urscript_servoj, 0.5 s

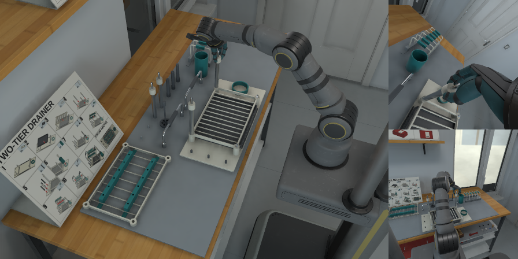R joints 3 36 -18 72 -27 71 94, 520 -224 200, 0 1 -100, -21 -98 -1, 17, tips 13 23 105, 21 53 105, 5 52 105. Torso joints 576. Base. Camera 157 947 1141, 25 -63 -74, -93 -37 0
servoj([0.0529, 0.6364, -0.3077, 1.2605, -0.4730, 1.2460, 1.6355])
rq_move(202)
set_thumb([0.013, 0.023, 0.105])
set_index([0.021, 0.053, 0.105])
set_middle([0.005, 0.052, 0.105])
set_torso([0.576])
set_base([0.000, 0.000, 0.0000])

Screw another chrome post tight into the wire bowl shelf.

servoj([0.0769, 0.8418, -0.3460, 0.9352, -0.3641, 1.5755, 1.8620])
rq_move(181)
set_thumb([0.014, 0.020, 0.105])
set_index([0.021, 0.058, 0.105])
set_middle([0.005, 0.056, 0.105])
set_base([0.000, 0.000, -0.0002])
